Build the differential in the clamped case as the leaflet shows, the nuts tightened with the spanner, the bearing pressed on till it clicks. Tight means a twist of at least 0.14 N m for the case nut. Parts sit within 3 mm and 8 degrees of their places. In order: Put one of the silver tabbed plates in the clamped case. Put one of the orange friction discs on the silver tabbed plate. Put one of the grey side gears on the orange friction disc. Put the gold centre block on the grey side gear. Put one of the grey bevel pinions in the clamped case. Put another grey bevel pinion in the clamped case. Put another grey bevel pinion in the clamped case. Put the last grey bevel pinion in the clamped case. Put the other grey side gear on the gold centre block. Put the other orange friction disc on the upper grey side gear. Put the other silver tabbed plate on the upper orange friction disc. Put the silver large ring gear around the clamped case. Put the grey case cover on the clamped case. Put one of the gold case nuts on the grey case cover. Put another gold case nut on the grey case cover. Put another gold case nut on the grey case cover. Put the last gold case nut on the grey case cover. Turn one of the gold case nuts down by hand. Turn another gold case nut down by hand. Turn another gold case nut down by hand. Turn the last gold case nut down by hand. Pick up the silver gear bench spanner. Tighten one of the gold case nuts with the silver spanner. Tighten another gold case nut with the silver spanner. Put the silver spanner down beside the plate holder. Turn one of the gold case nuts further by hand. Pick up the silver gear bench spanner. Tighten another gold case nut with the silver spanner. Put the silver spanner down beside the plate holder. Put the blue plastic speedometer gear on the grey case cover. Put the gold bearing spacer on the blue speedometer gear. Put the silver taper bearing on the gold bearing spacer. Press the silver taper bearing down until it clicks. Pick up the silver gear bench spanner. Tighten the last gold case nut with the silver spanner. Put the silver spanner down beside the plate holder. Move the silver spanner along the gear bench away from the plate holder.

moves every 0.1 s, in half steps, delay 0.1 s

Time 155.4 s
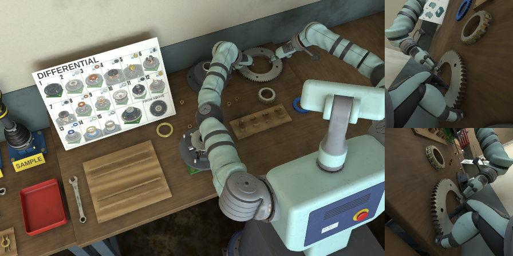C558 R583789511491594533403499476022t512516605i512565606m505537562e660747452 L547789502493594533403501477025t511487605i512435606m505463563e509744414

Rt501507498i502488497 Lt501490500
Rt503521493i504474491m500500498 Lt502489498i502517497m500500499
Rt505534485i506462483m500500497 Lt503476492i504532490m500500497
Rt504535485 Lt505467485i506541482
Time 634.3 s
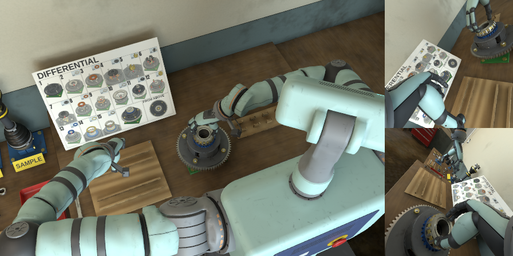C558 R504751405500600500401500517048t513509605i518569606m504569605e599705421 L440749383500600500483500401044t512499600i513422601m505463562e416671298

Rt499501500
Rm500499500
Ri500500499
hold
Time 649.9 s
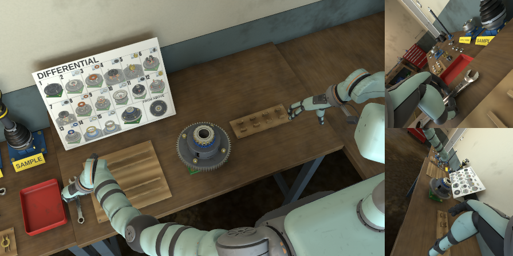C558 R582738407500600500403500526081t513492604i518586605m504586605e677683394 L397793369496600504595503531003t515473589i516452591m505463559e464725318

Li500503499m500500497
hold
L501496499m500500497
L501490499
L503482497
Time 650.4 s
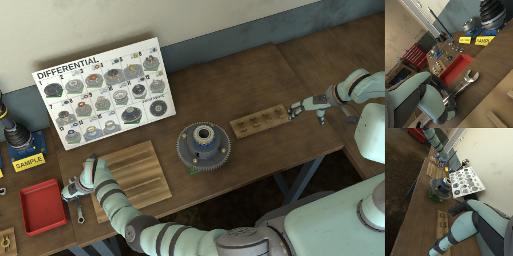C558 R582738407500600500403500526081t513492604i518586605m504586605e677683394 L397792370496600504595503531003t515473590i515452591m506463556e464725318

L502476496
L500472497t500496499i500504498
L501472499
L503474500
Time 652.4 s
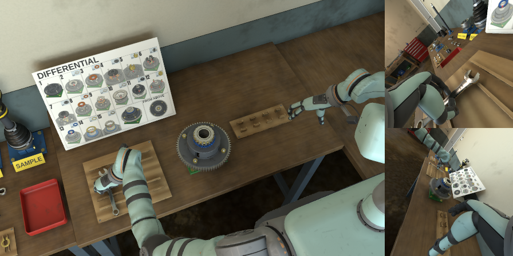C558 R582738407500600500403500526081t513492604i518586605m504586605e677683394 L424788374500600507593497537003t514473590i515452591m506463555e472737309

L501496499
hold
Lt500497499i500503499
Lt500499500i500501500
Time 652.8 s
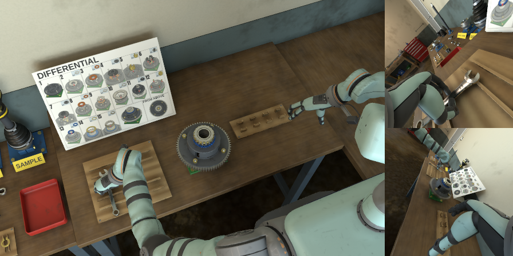C558 R582738407500600500403500526081t513492604i518586605m504586605e677683394 L424788374500600507593497537003t514473590i515452591m506463555e472737309

Lt500501500i500499500
Lt500502500
Lt500502500i500498500
Lt500503500i500497500
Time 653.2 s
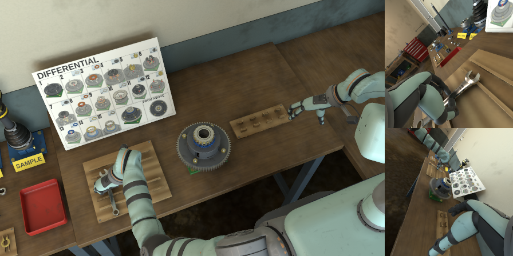C558 R582738407500600500403500526081t513492604i518586605m504586605e677683394 L424788374500600507593497537005t514475590i515451591m506463555e472737309

Lt500506501i499492500m500500503
Lt499511500i498487500m500500505
Lt499508500m500500505
Lm500500504
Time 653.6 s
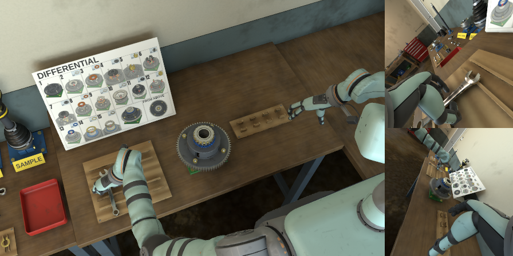C558 R582738407500600500403500526081t513492604i518586605m504586605e677683394 L424788374500600507593497537020t514484591i514439592m506463559e472737309

Lm500500503
hold
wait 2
L501490499497500503500
L501480499497500505500e496494504
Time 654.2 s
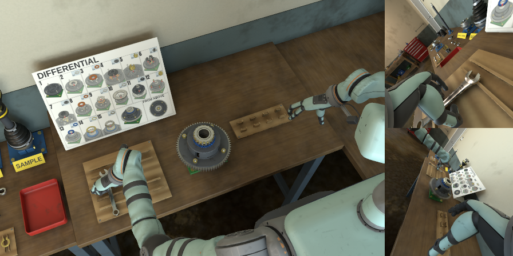C558 R582738407500600500403500526081t513492604i518586605m504586605e677683394 L424788374500600507593498537022t513485590i513437592m506463562e472737309

L503472497494500508500
L502468496491500508500
L501472499493500507500
L501478499494500505500
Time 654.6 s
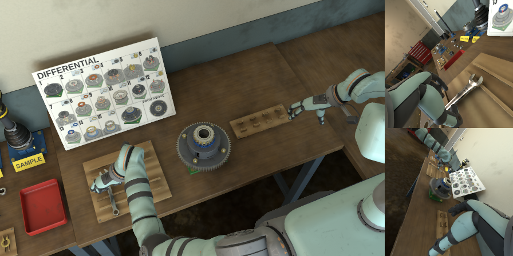C558 R582738407500600500403500526081t513492604i518586605m504586605e677683394 L424783374494600502593505537022t513485590i513437592m506463562e472736310

L501486499
hold
hold
hold
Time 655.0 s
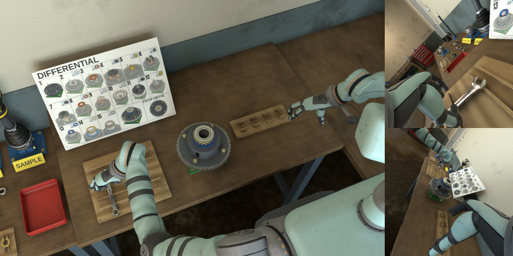C558 R582738407500600500403500526081t513492604i518586605m504586605e677683394 L424781374493600500593507537022t513485591i513437592m506463562e472736310

Lt500500501i500499502m500500501
Lt501504507i500494508m499500510
Lt502512512i501484512m498488529
Lt500521511i503480510m498469539
Lt501521506i504485505m499451531
Lt498513501m500463514
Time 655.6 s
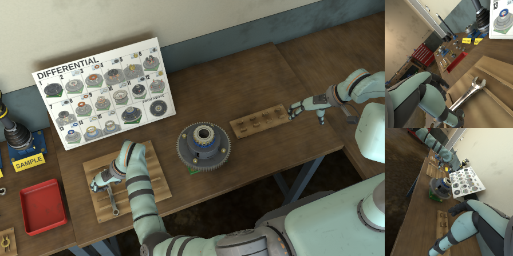C558 R582738407500600500403500526081t513492604i518586605m504586605e677683394 L424781374493600500593507537058t514501604i515416605m503445599e472736310

Lt498506499i502496499m500477501
Lm500489499
hold
Lm500497500
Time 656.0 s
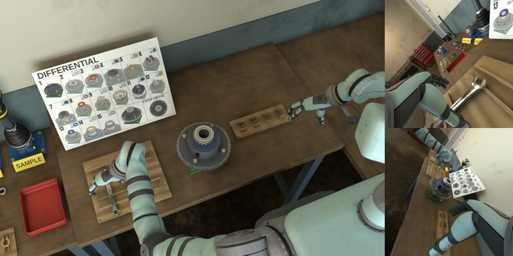C558 R582738407500600500403500526081t513492604i518586605m504586605e677683394 L424781374493600500593507537080t513511603i518411604m503412605e472736310

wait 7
Lt500497501i500502501m500501500
Lt500489501i500510501m500506500
L501498499t500484501i500515501m500512500
L501500499i500513500m500512500
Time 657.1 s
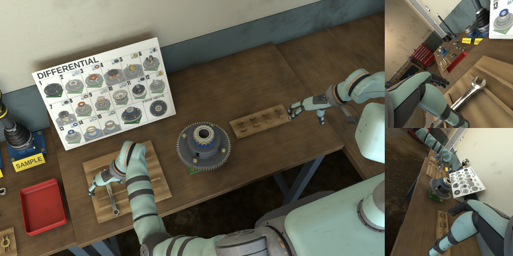C558 R582738407500600500403500526081t513492604i518586605m504586605e677683394 L424781374493600500593507537069t512501605i518421605m503416605e472736310

L501502499500502500500t500489500i500511500m500512500
Lt500488500i500512500m500512500
L500500497t500487500i500512500m500512500
L500502497t500490500i500510500m500512500
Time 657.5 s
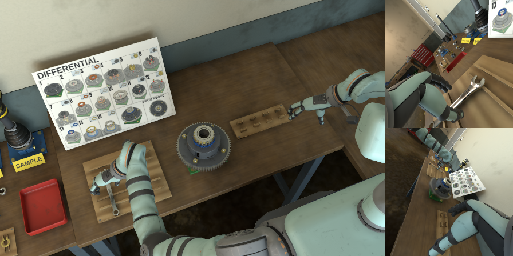C558 R582738407500600500403500526081t513492604i518586605m504586605e677683394 L424782374493600500593507536040t512486605i517436605m503432605e472736310

L501502499t500497500i500505500m500505500
L501502499t500497500i500503500m500505500
Li500502500m500501500
L500500497t501494499i500505499m500503499
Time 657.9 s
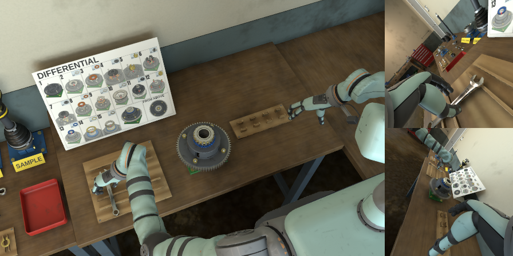C558 R582738407500600500403500526081t513492604i518586605m504586605e677683394 L424783374493600500593507536028t512481605i517441605m503439605e472736310

L503502497t500499500i500501500m500501500
L503502497i500499500m500502500
L501502499
hold
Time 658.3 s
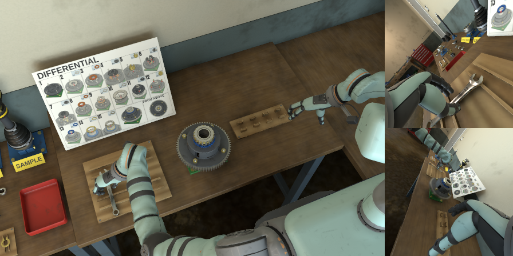C558 R582738407500600500403500526081t513492604i518586605m504586605e677683394 L424784373493600500593507536025t513480605i517442605m504441605e473737310

L501500499500502500500
L501502499
hold
L500500497
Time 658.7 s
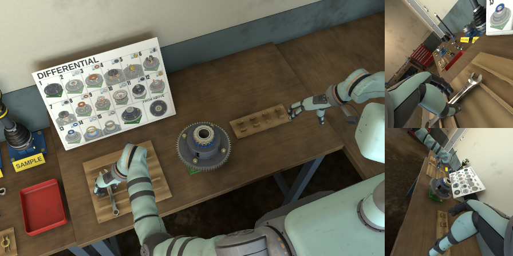C558 R582738407500600500403500526081t513492604i518586605m504586605e677683394 L424785374493600500593507535025t513480605i517442605m504441605e473737310

L500502497
L501502499
L501500499
L501502499
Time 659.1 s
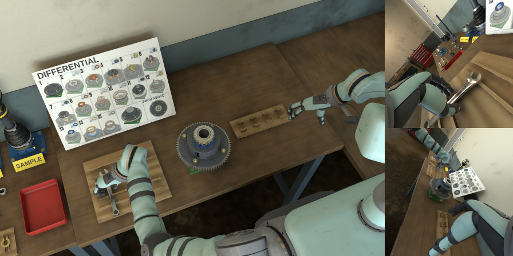C558 R582738407500600500403500526081t513492604i518586605m504586605e677683394 L424786374493600500593507535025t513480605i517442605m504441605e473737310

L500502497
hold
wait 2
Lt500495500i500505500m500505500
Li500510500m500510500
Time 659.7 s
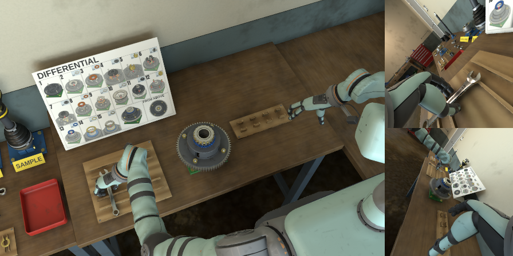C558 R582738407500600500403500526081t513492604i518586605m504586605e677683394 L424786373493600500593507535025t513480605i517442605m504442605e473737310

Lt500495500i500505500m500505500
Lt500495500i500505500m500505500
Lt500495500i500503500m500503500
Lt500498500i500501500m500501500
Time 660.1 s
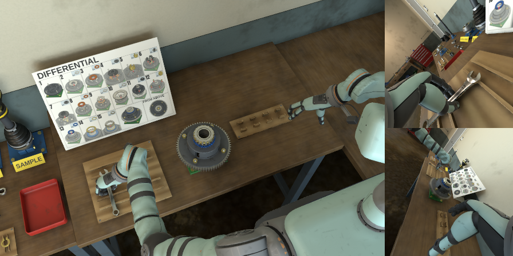C558 R582738407500600500403500526081t513492604i518586605m504586605e677683394 L424786373493600500593507535012t513474605i518449606m504449605e473737310

L501498499t501495498i500503499m500501499
Lt501492497i500505498m500502499
Lm500502499
Lt500492498i500506498m500504499
